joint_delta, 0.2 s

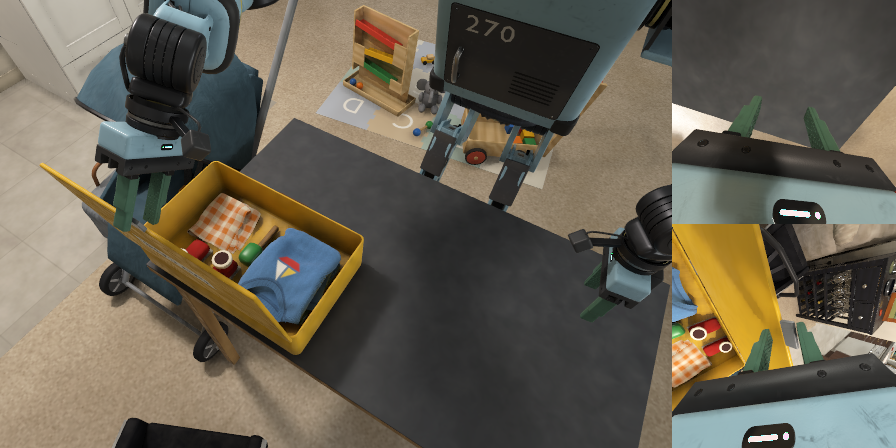R joints 108 34 -78 62 65 -66 -60, 750 -297 360, 62 0 -78, 78 0 62, 35. L joints 112 63 -116 122 -107 67 -23, 405 303 151, 9 0 -100, -99 -9 -9, 60. Torso joints 459. Base. Camera 888 90 806, -48 -30 -82, -52 85 0

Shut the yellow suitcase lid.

R495535501571490484536494 B500500500
